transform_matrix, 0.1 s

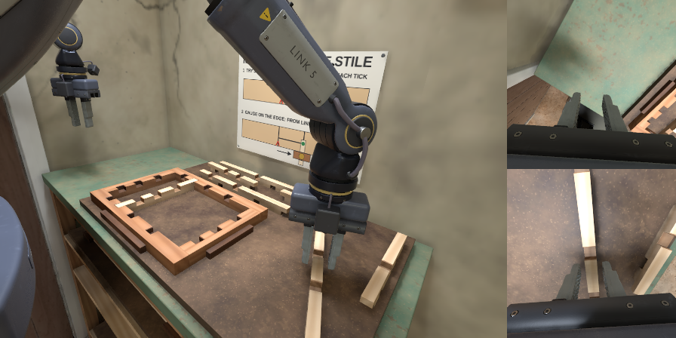R 492 -428 52, 0 0 -100, 42 -91 0, 32. L 391 299 175, 0 0 -100, 51 -86 0, 32. Base. Camera 148 -560 341, 72 60 -36, 65 -76 5
right matrix: 0.908 0.419 -0.002 0.492 0.419 -0.908 -0.003 -0.428 -0.004 0.002 -1.000 0.052; gripper: 0.032
left matrix: 0.861 0.509 0.002 0.391 0.509 -0.861 0.003 0.299 0.003 -0.001 -1.000 0.175; gripper: 0.032
base: 0.000 0.000 0.000

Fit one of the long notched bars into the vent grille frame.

right matrix: 0.908 0.419 -0.001 0.493 0.419 -0.908 -0.004 -0.428 -0.002 0.003 -1.000 0.037
left matrix: 0.860 0.510 0.002 0.391 0.510 -0.860 0.003 0.299 0.003 -0.001 -1.000 0.175
